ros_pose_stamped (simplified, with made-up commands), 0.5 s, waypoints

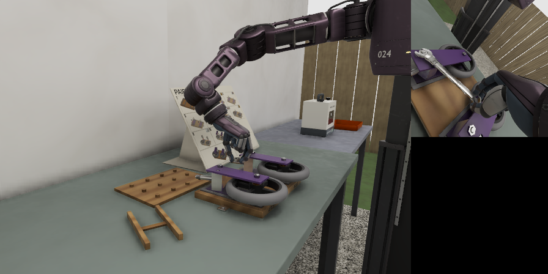R 455 -170 97, -3 2 -100, -75 66 4, 12, tips 13 26 104, 21 51 105, 6 51 105, -9 36 47, -18 35 42. Base. Camera 836 448 307, -41 -89 -21, -91 42 1
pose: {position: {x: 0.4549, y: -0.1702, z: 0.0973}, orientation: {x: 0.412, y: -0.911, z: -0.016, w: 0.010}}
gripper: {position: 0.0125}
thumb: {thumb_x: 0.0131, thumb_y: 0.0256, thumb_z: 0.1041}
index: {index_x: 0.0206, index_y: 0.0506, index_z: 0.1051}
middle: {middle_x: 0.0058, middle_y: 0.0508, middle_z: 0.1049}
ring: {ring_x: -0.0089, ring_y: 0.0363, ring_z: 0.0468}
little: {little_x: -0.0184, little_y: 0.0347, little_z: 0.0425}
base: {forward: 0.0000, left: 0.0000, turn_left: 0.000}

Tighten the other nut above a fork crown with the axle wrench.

pose: {position: {x: 0.4774, y: -0.2013, z: 0.0971}, orientation: {x: 0.292, y: -0.956, z: -0.015, w: 0.005}}
gripper: {position: 0.0006}
thumb: {thumb_x: 0.0152, thumb_y: 0.0428, thumb_z: 0.0981}
index: {index_x: 0.0185, index_y: 0.0416, index_z: 0.1017}
middle: {middle_x: 0.0051, middle_y: 0.0422, middle_z: 0.1010}
ring: {ring_x: -0.0091, ring_y: 0.0365, ring_z: 0.0467}
little: {little_x: -0.0181, little_y: 0.0347, little_z: 0.0425}
base: {forward: 0.0002, left: 0.0002, turn_left: 0.000}
